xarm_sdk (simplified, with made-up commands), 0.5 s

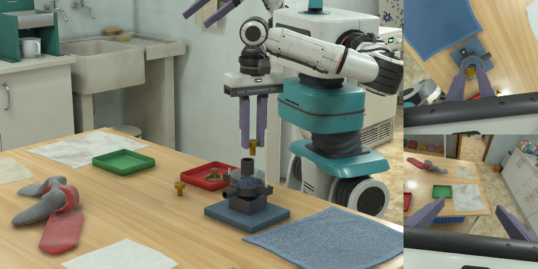R 300 -361 395, 84 7 -54, 14 -98 10, 128. L 456 375 198, 0 0 -100, 100 -4 0, 27. Base. Camera 1131 1721 668, -36 -89 -29, -93 38 -1
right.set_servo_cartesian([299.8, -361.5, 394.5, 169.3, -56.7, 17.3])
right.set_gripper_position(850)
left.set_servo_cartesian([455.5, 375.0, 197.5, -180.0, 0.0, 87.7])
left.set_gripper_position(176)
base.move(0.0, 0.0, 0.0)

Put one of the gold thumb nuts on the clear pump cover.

right.set_servo_cartesian([299.7, -361.5, 394.5, 169.2, -56.7, 17.3])
left.set_servo_cartesian([437.9, 412.2, 157.2, -179.9, -0.2, 120.9])
left.set_gripper_position(124)
base.move(-0.1, 0.0, 0.0)
